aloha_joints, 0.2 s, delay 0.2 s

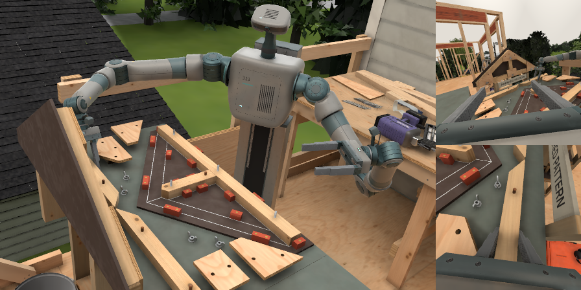R joints 75 65 -78 78 -74 68 -52, 674 -470 13, 24 40 -89, 86 -50 0, 50. L joints 30 44 15 106 -71 75 -33, 606 337 298, 49 -87 -9, -87 -50 1, 128. Torso joints 672. Base. Camera 1815 462 977, -82 -30 -49, -39 92 9
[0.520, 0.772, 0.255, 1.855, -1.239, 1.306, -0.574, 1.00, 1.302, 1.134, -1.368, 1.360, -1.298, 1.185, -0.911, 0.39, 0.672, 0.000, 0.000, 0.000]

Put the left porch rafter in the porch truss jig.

[0.518, 0.772, 0.257, 1.856, -1.237, 1.306, -0.574, 1.00, 1.399, 1.144, -1.335, 1.392, -1.300, 1.299, -0.848, 0.31, 0.673, 0.000, 0.000, 0.000]
